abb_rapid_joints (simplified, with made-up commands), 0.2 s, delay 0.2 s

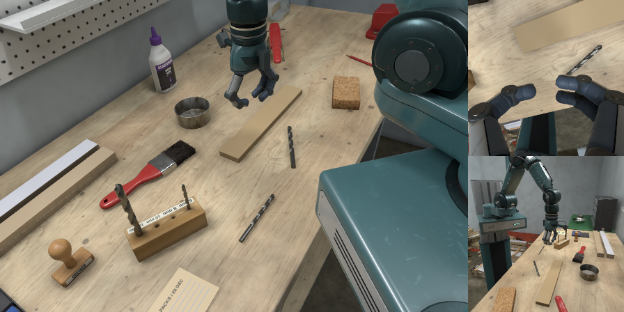R joints -19 -13 23 122 1 36 93, 431 197 128, -1 0 -100, 47 -88 -1, 19, tips 0 -17 108, 10 16 109, -10 16 109. Torso joints 799. Camera -100 314 494, 73 -10 -68, -20 -98 -8
MoveAbsJ [-18.7,-13.3,22.8,121.7,0.8,35.8,93.2], v10, fine, tool0;
g_MoveTo 19.3;
Set_thumb [0.0,-17.3,108.0];
Set_index [9.7,16.4,109.0];
Set_middle [-9.7,16.4,109.0];
Set_torso [799.4];

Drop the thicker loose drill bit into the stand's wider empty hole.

MoveAbsJ [-15.9,-5.1,31.6,123.9,-0.1,24.7,111.2], v300, fine, tool0;
g_MoveTo 19.2;
Set_thumb [0.0,-17.4,107.8];
Set_index [9.7,16.7,108.9];
Set_middle [-9.7,16.7,108.9];
